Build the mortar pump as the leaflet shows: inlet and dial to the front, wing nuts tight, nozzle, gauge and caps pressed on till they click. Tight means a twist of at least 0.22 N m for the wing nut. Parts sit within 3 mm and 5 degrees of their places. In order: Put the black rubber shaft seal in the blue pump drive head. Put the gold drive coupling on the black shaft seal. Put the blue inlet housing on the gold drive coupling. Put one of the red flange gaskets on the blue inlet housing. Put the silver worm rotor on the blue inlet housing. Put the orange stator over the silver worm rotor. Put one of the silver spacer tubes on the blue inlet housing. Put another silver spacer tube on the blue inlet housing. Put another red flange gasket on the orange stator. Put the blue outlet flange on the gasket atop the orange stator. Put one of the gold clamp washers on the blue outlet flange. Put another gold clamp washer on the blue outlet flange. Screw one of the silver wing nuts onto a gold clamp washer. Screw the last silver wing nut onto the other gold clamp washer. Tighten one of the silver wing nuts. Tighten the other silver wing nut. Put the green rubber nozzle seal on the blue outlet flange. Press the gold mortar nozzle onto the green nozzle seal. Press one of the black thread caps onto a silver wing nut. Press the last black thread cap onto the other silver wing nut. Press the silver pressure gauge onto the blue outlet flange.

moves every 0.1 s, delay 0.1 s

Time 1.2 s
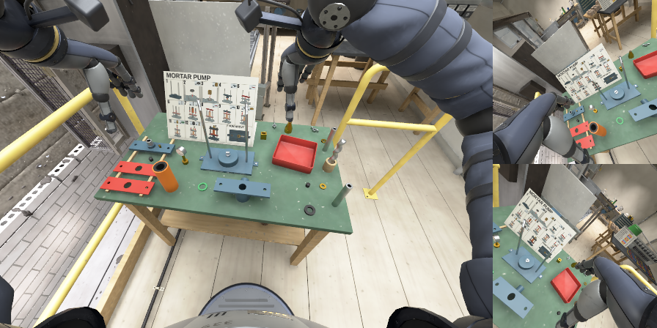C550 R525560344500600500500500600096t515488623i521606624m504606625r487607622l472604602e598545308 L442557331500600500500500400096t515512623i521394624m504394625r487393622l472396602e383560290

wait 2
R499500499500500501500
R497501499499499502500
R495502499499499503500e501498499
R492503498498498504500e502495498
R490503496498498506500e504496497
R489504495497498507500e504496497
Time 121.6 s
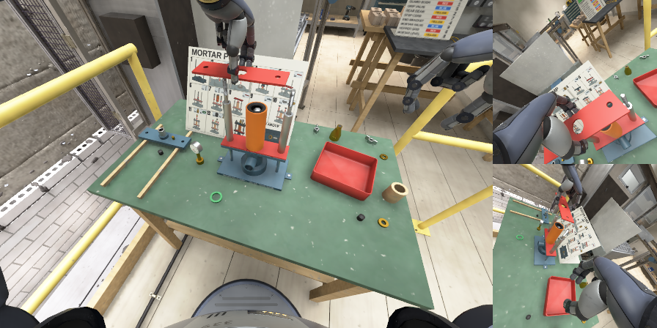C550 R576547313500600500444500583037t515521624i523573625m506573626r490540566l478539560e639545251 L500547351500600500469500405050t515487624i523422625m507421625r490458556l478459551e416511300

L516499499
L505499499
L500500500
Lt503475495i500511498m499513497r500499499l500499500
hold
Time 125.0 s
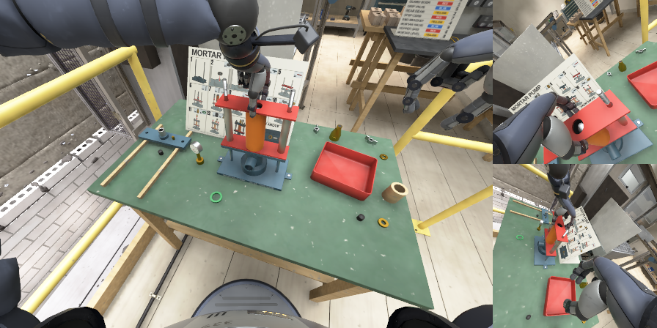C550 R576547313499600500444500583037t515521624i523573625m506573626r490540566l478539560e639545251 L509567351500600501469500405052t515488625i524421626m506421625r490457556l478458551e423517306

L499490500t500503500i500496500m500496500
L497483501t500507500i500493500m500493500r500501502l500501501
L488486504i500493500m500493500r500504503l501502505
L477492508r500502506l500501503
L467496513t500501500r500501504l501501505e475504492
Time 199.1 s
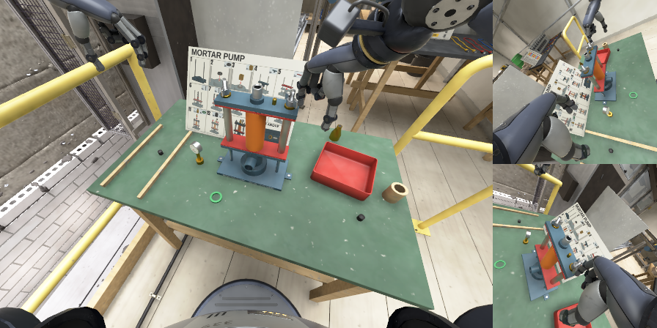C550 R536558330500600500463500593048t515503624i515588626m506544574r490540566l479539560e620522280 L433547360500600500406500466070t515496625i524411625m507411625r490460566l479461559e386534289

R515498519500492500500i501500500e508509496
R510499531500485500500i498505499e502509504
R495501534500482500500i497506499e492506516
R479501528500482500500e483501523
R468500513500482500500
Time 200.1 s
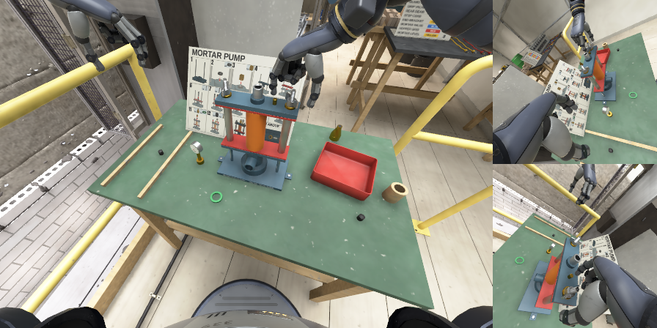C550 R528558344500600500415500552050t515503624i515590625m506544574r490540566l479539560e614529292 L433546360500600500406500466070t515496625i524411625m507411625r490460566l479461559e386534289

R500500500500485500500
R499500500500495500500
hold
hold
R502501500t500505500i500496500
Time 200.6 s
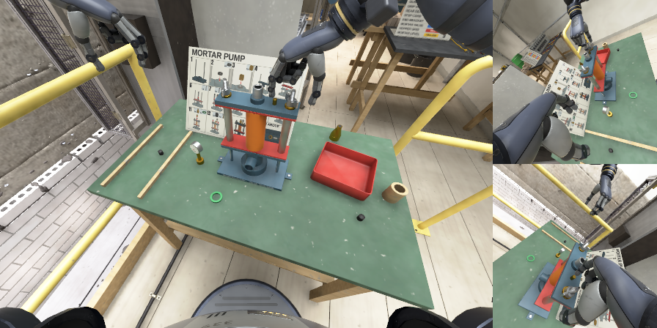C550 R528558344500600500406500535050t515503624i515590625m506544574r490540566l479539560e613531294 L433547360500600500406500466070t515496625i524411625m507411625r490460566l479461559e386534289

R502502500500501500500t500512500i500488500
R501505499t500512500i500488500
R501507499500502500500t500511500i500498500
R501507500500506500500t500510500i501501500
R502505500499512499500t500509500
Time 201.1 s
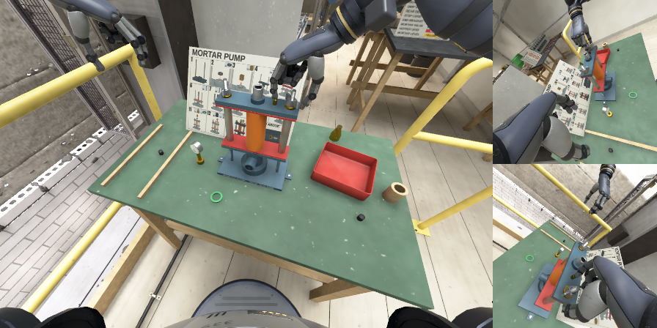C550 R528559344499600500407499538033t515517624i514585625m506544574r490540566l479539560e614532294 L433547360500600500406500466070t515496625i524411625m507411625r490460566l479461559e386534289

R502505501499524499500t500508500
R501505502499534499500t501502499i500490500r500500499l500500499e502482489
R500503500499537499500t502514496i502475497m500500497r500500497l500500497
R499499499500538499500t503526491i503464492
R499499499500538499500t504531489i503468490m500500497r500500497l501500497
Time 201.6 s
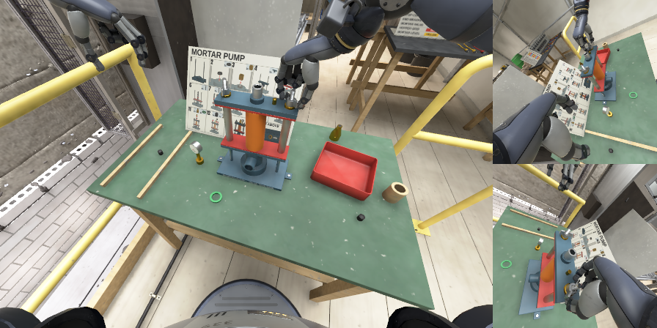C550 R528560344500600499440500580014t514529623i516571624m506544572r490540564l479539558e615525289 L433546360500600500406500466070t515496625i524411625m507411625r490460566l479461559e386534289

R499499500501538499500t505527489i503475490m500500497r500500497
R500499501501538500500t506527489i503477491m500500497r500500497l501501498e478474503
R501499501500539500500t508528488i504476490m500500497r500500497l500500498
R502499501500539500500t509527490i503478492m500500497r500500497l500500498
R502499501500539499500t509521494i503483495m500500497l500500498e467479507
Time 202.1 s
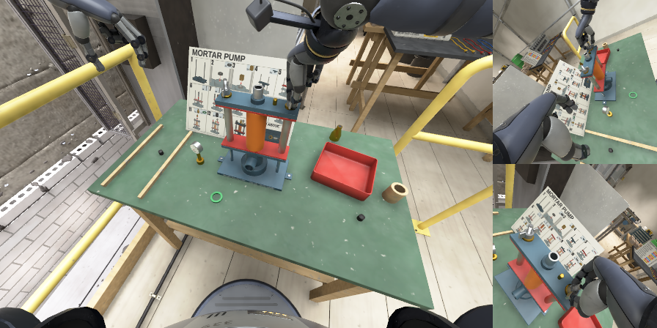C550 R528560344499600500507500600004t509534622i515563623m506544568r490540560l479540554e605513291 L433547360500600500406500466070t515496625i524411625m507411625r490460566l479461559e386534289

R503499500500539499500t509515496i502490497m500500497r500501498l500501498
R503500500500539499500t510510498i501495499m500500497l500501498
R502500500499539500500t511507499i499498499m500501498r500501498e464487508
R502500500499538500500t511505500i498501500r499501499l500501499e463484504
R502500499499535499500t511505500m500501501r499502500l500501500e465484500
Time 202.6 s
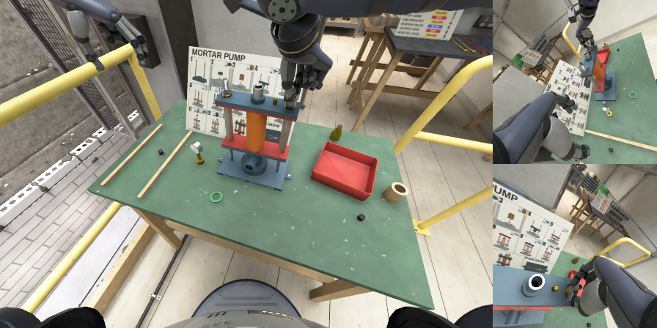C550 R528560345499600500571501570005t507533623i518562624m507544563r490541557l479541551e587504295 L433546360500600500406500466070t515496625i524411625m507411625r490460566l479461559e386534289

R502500498499529499500t510503500i497502501m500500502r500501501l500500501e469487498
R502500498499518499500i497503501m500499503r500500503l501499503
Rt511501501m500499504r500499503l501499503
Rt510500502m500499504r500499503l501499503
Ri497504501m500500504r500500503l500499502
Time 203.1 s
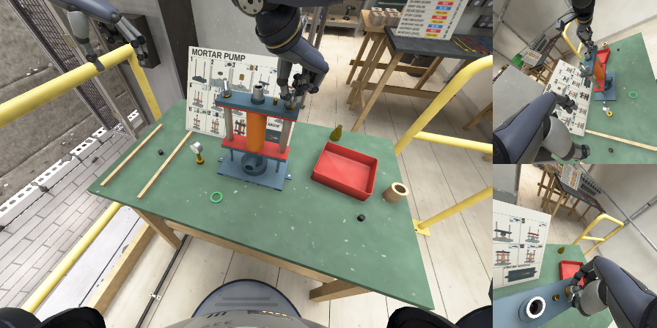C550 R528560345500600501590500544005t505533623i518562624m506544567r490541560l479540554e575499294 L433547360500600500406500466070t515496625i524411625m507411625r490460566l479461559e386534289

R502500497499500500500i498505501r500500502
R502500497499494500500t511499501m500500502r500500502l500500502
R502500497499487499500t510495501i497506501m500500503r500500502l500500502
R502499498499483499500t509493501m500500504r500499503l501499502
R502497498499484500500t508493501i497506501r500500502l500500502e513498494
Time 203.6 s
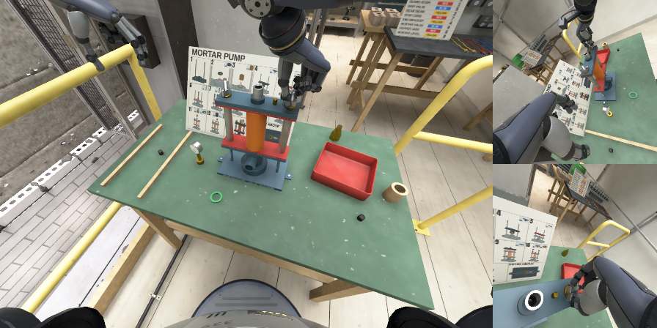C550 R528560345500600501585500553006t507532624i518562625m506543571r490541563l479540557e577499294 L433547360500600500406500466070t515496625i524411625m507411625r490460566l479461559e386534289

R501487498499490500500t509494501i498507501r500500502l500500502
R500477498t508496500i498506500
R498472499499499501500i498503500
R495474501500497501500t501500500i499500500
R486485505500490500500t498501500i500498500
